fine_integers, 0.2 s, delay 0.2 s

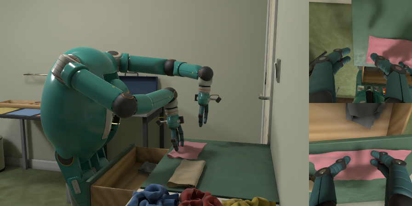R 450 -42 838, 17 3 -98, 1 100 3, 48, tips 0 -33 145, 12 32 146, -12 32 147. L 536 111 919, -6 3 -100, -1 -100 -3, 48, tips 0 33 145, 12 -32 147, -12 -32 146. Base. Camera 758 -1509 1299, -27 95 -17, 96 27 -1
45019,-4156,83828,163,29699,489,4810,0,-3334,14523,1151,3219,14649,-1152,3153,14685,53554,11104,91885,-31127,100,966,4785,0,3297,14508,1151,-3197,14654,-1151,-3201,14633,0,0,0

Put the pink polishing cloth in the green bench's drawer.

44982,-4149,83620,171,29724,529,4898,0,-3395,14555,1151,3183,14665,-1151,3164,14678,53575,4982,91170,-31085,20,958,4797,0,3308,14504,1152,-3207,14648,-1152,-3211,14626,9,-1,0
